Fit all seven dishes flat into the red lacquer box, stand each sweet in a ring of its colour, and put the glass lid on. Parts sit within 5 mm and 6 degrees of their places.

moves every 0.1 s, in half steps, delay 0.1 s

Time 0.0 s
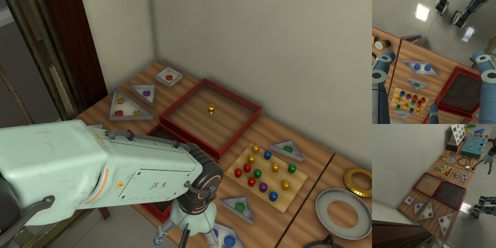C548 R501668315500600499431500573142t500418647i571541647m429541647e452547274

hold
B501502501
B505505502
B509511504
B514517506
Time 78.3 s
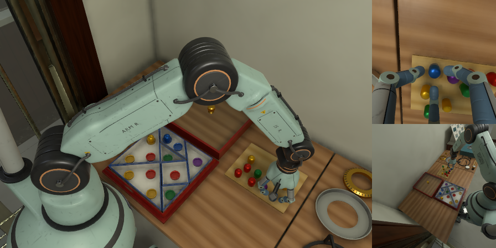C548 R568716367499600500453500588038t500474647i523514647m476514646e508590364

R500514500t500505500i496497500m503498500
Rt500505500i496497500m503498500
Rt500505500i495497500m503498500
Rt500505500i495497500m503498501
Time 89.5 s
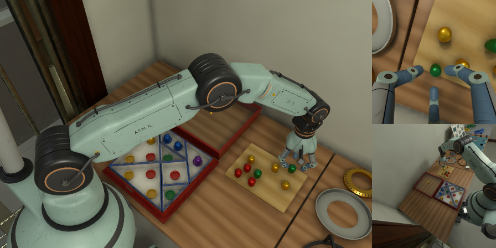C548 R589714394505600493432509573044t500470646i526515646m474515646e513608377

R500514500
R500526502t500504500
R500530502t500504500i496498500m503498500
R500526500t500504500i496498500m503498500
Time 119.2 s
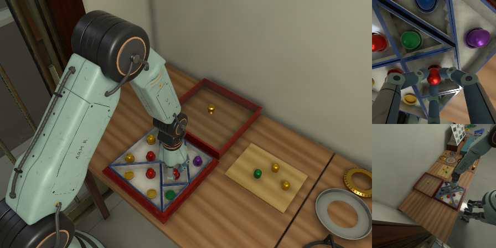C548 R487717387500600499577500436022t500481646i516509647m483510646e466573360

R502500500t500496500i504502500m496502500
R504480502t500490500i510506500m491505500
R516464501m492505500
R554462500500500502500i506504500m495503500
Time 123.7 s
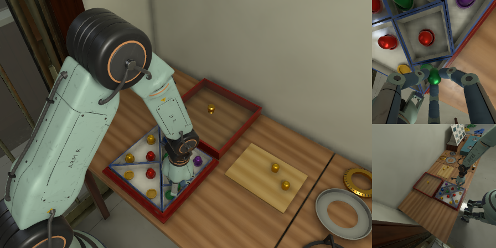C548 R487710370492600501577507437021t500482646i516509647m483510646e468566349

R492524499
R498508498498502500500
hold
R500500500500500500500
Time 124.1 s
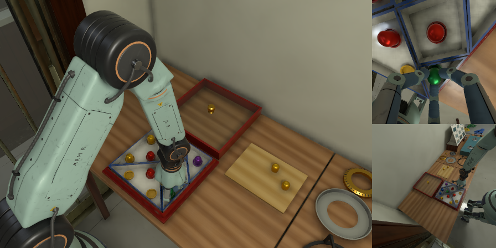C548 R483715369491600501577507436021t500482646i516509647m483510646e470569352

hold
hold
R502508502t500504498i495497497m504497498
R502516504t500501499i498499499m501499499
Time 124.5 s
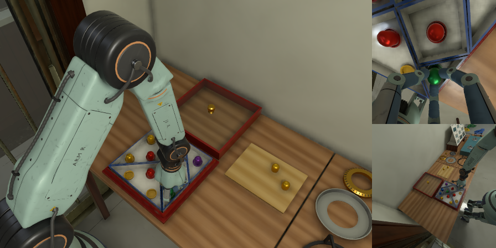C548 R483715369491600501577507436021t500482646i516509647m483510646e470569352

R502512502t500499500i501501500m499501500
R502500502t500497500i503502500m497502500
R506482500t500495500i504502500m496503500
R516464501t500488500i510505500m491505500
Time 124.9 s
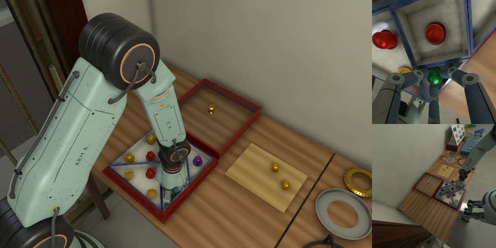C548 R484717369491600500577507436024t500481646i517510647m482511646e471570353

R550462505500496498500t500490500i508504500m494504500
R587470508500492498500t500494500
R611484508500490498500
R621494510500490498500
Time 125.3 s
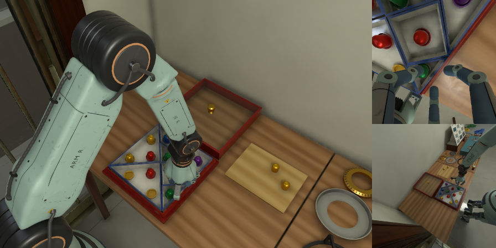C548 R494710370492600500579507439043t500470646i525514647m475515646e471568348

R625500511500490496500
R625500511502490494500
R623500510502490496500
R627500509500490496500
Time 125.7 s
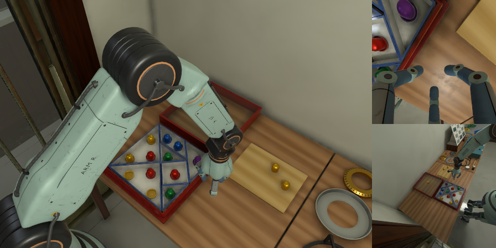C548 R521709372494600500583505445044t500470646i526515647m475515646e482575347

R625500511500490494500
R623500512500490494500
R625500511500490496500
R623502512500490496500
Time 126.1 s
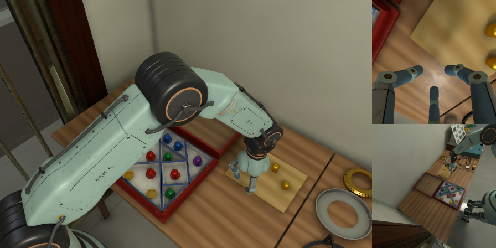C548 R548709374496600500587503451044t500470646i526515647m475515646e493587347

R619506510502490494500
R607510509502492494500
R575520507500494496500
R544526505
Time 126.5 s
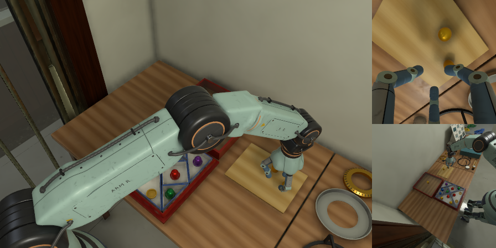C548 R574710376498600500590502457044t500470646i526515647m475515646e504607346

R520516505
hold
R500500502
hold
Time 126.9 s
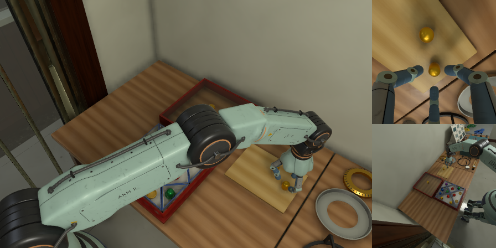C548 R580714377499600499591501459044t500470646i526515647m475515646e507617346

R500504500t500504500i496498500m503498500
R500514500
R498526500t500504500i496498500
R498528500t500504500i496498500m503498500
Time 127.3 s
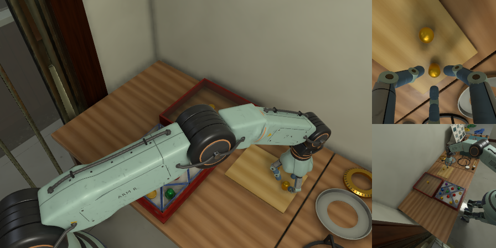C548 R580715377499600499591500459039t500473646i524513647m476514646e507617346

R498526500t500504500i496498500m503498500
R500516500t500504500i496498500
Rt500504500i496498500m503498500
Rt500504500i496498500m503498500
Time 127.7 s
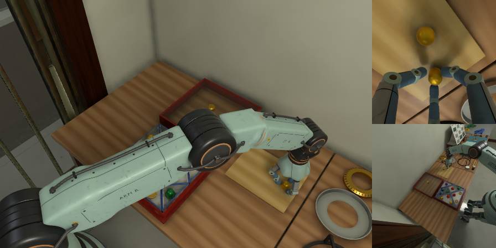C548 R579721377499600499591500459030t500477646i520511647m479512646e508621346

Rt500504500i496497500m503498500
Rt500504500i496497500m503498500
R500496500t500502501i499500500m501499501
R500480500t500502499i496498498m503498499
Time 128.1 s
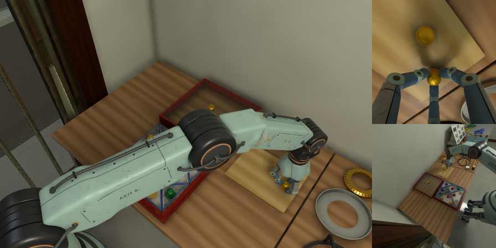C548 R580720377499600499591500459023t500481647i516509647m482511646e508620346

R496460500t500505497i493496495m507496496
R474442502502498500500i493495496
R448434504500494500500t500506498i492495497m508496497
R418448506500492500500
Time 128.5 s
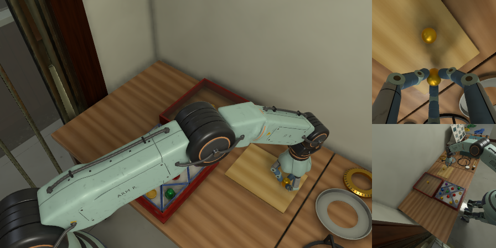C548 R577713377499600500591501459021t500482646i515509646m483510646e506612346

R394474509500492500500
R380488510500490500500
R376496511498490502500
R374500509498490502500
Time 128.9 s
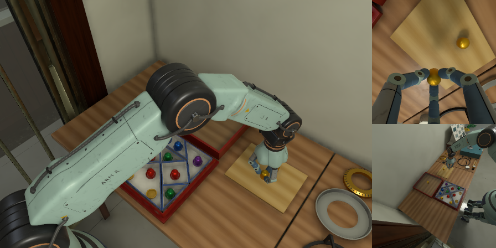C548 R556705379501600500594499465021t500482647i515508647m483510647e494590348

R376502509500490502500
R374500509500490502500
R374500511500490502500
R376500511498490502500
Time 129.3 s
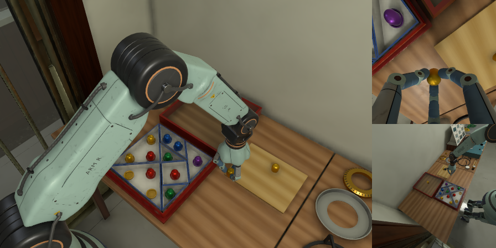C548 R529705381501600500596500473021t500482647i515508647m483510647e481576350

R376500509498490502500
R378500508500490502500
R378500510500490502500
R376500511500488502500
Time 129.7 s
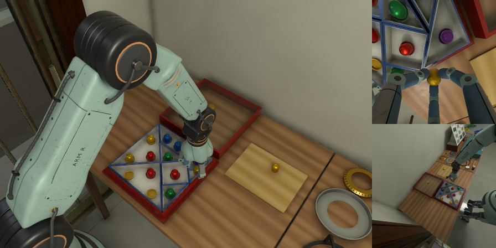C548 R502705383500600500598499480020t500482647i515508647m483510647e469568351

R376500511500488502500
R378500508500490502500
R378502510500490502500
R380504510500490502500
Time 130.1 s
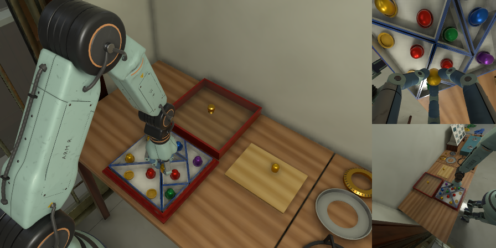C548 R475705385500600500599500488020t500482647i515508647m483510647e457563354

R386510510500492502500
R410526508500494502500
R434540505500494502500
R462544503
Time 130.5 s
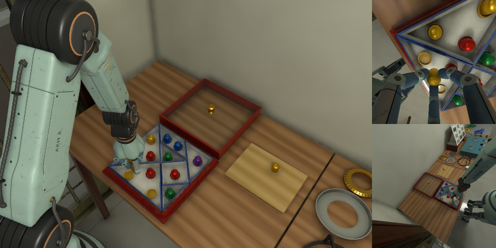C548 R452707387500600500600500495020t500482647i515508647m483510647e446563359

R486538501
R498524500
R500510500500500500500
hold
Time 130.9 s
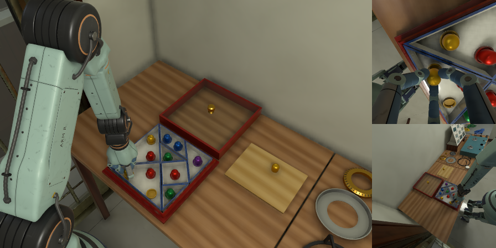C548 R447715387500600500600500496020t500482647i515508647m483510647e446568366

hold
R500506502t500504498i495497497m506497497
R502514502t500501499i498499499m502499499
R502510502t500499500i501501500m499501500
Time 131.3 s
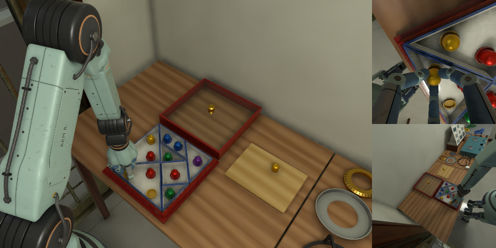C548 R447716387500600499600500496021t500482647i515508647m483510647e446569366

R502500502t500497500i503502500m497502500
R506480502t500495500i504502500m496503500
R516464501500502500500t500489500i511506500m490505500
R552462502500504500500i509505500m494504500
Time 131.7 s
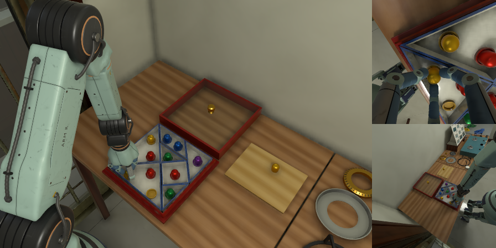C548 R448715388500600499600500496027t500479647i517510647m480512647e446568366

R590470504500508500500t500494500m496502500
R617484506500510500500
R627494507500510500500
R629500507500512500500
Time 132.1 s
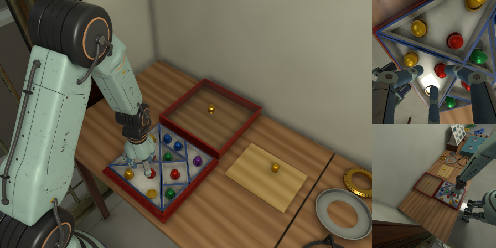C548 R465709389499600500600501491044t500470647i526515647m474515647e453565359

R631500507500512498500
R629500505500510498500
R627500505500510498500
R629500507500512498500
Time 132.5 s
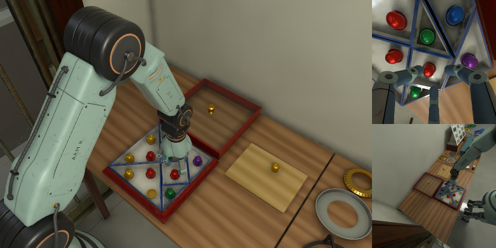C548 R493709390499600500598501483044t500470647i526515647m474515647e466570357

R627502507500512498500
R629502507498510498500
R629500507500510498500
R631500507500512498500
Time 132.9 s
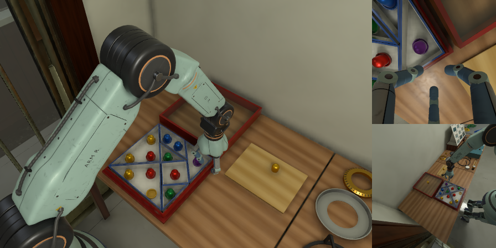C548 R521709392499600499597501474044t500470647i526515647m474515647e479579356

R629500507500510498500
R627500507500510498500
R627502507500512498500
R623506508502512498500
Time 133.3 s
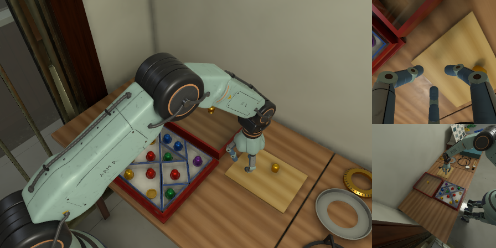C548 R549709393499600499594501466044t500470647i526515647m474515647e492594355

R613510508502510498500
R579518507
R546524505500504498500
R520516505
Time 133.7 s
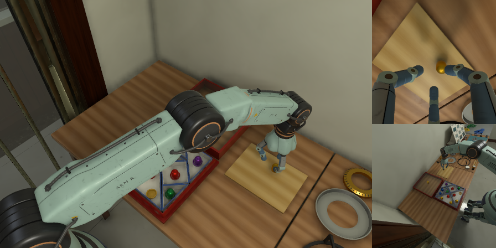C548 R572712394498600499592501460044t500470647i526515647m474515647e503617354

R506506502
hold
hold
R502514502t500505500i495497500m505497500
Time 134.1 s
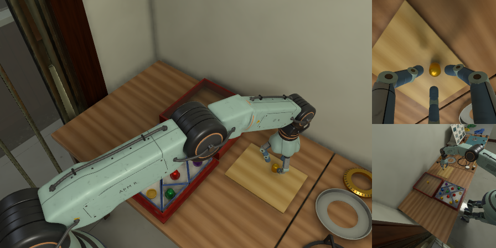C548 R575714394499600499591501459044t500470647i526515647m474515647e504623354

R502528502500500498500
R500530500t500505500i495497500
R498524500t500505500i495497500m505497500
R500514500t500505500i495497500m505497500
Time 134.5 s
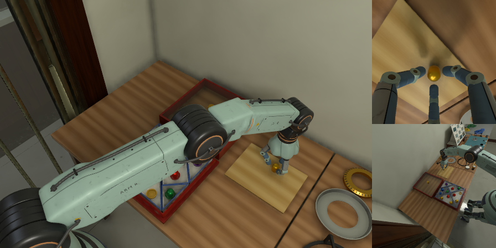C548 R575719395500600499591500459035t500475647i522513647m478512647e504626354

Rt500505500i495497500
Rt500505500i495497500m505497500
Rt500505500i495497500m505497500
Rt500501500i498499499m502499499
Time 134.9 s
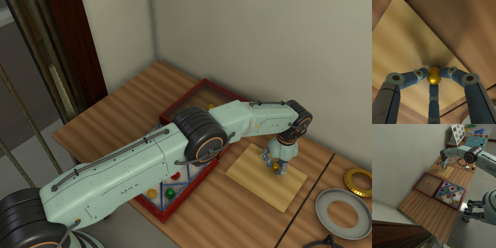C548 R575720395500600499591500459023t500481647i517510647m483510647e504627355

R500498500t500504498i494496497m506497497
R498480500t500505497i492495495m508496495
R494458498i492496496m507496496
R474440494500498500500
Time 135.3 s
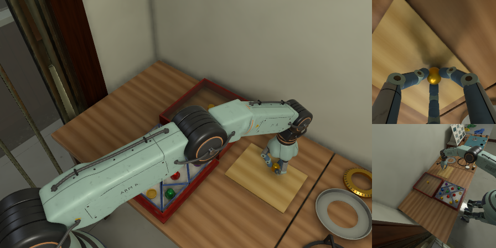C548 R575719394500600499591500459021t500481647i516509647m484509647e504625354

R447434488500496500500
R417448482500494500500
R392474475500492502500
R380492472500492502500
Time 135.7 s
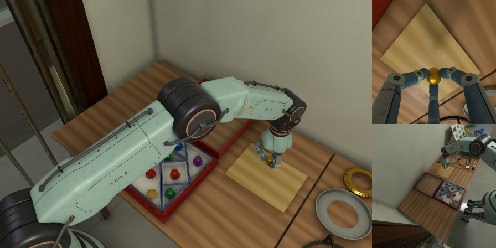C548 R564706392501600500592499461021t500482646i516509647m484509646e497602353

R376498471498492502500
R376500471498492502500
R378502470498492502500
R376502471498492502500
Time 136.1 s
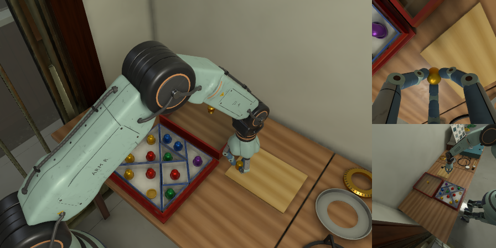C548 R537705386501600500595499467021t500482646i516509647m484509646e485581352

R374502471500492502500
R376500471500492502500
R378500470498492502500
R376500471498492502500
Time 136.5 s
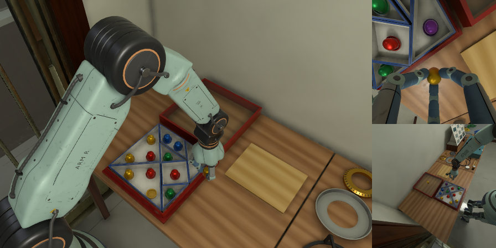C548 R510705380501600500596499473021t500482646i516509647m484509646e472569350

R378502470500492502500
R382504472500492502500
R388508474498492502500
R408524480498494502500
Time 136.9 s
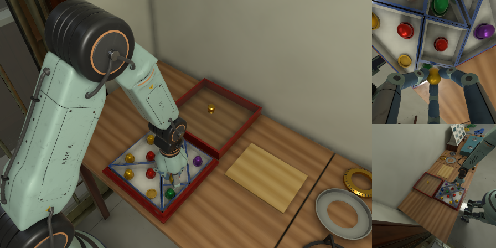C548 R483705373501600500598499479021t500482646i516509647m484509646e461562348

R433540485500496502500
R463546491
R484540497500498502500
R494524500
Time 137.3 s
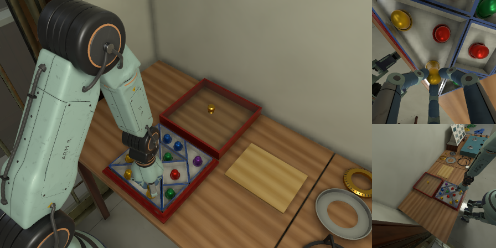C548 R468712370500600500599500483021t500482646i516509647m484509646e459564354

R498508500
hold
hold
hold
